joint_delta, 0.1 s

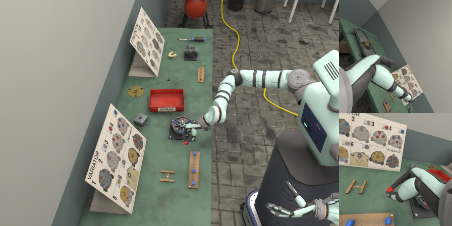R joints 72 49 -61 99 61 -90 145, 628 -138 120, 35 39 -85, 75 -66 1, 4, tips 13 26 104, 13 48 106, 5 38 53. L joints -2 53 40 143 81 -57 136, 408 316 347, 57 -81 15, -81 -53 26, 81, tips 13 10 103, 18 -89 104, 3 -89 105. Torso joints 240. Base. Camera 824 762 1290, -9 -68 -73, -99 16 -3

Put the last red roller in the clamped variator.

R515516490483551404547496t501511497i502490497m500500500 L500501501500500500501500 B500500500
